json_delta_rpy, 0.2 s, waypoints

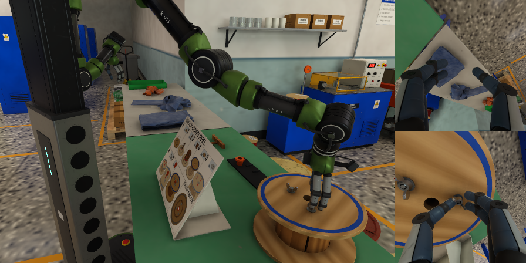R 224 -782 968, -22 -10 -97, -87 -42 24, 16, tips 0 -17 145, 12 16 147, -12 16 147. L 365 421 1156, 21 15 -97, -20 97 11, 46, tips 0 32 146, 12 -31 146, -12 -31 146. Base. Camera -415 -905 1385, 70 61 -36, 66 -75 1

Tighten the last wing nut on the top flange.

{"right": {"position": {"x": 0.6, "y": 1.3, "z": 12.6}, "rotation": {"roll": 0.0, "pitch": -0.6, "yaw": 8.9}, "grip": 0.09, "thumb": {"thumb_x": 0.0, "thumb_y": 3.2, "thumb_z": -1.0}, "index": {"index_x": 0.0, "index_y": -0.5, "index_z": 0.2}, "middle": {"middle_x": 0.0, "middle_y": -0.7, "middle_z": -0.5}}, "left": {"position": {"x": -0.2, "y": -0.2, "z": 0.1}, "index": {"index_x": 0.0, "index_y": -0.2, "index_z": 0.0}, "middle": {"middle_x": 0.0, "middle_y": -0.2, "middle_z": 0.0}}, "base": {"forward": 0.0, "left": 0.1, "turn_left": 0.0}}
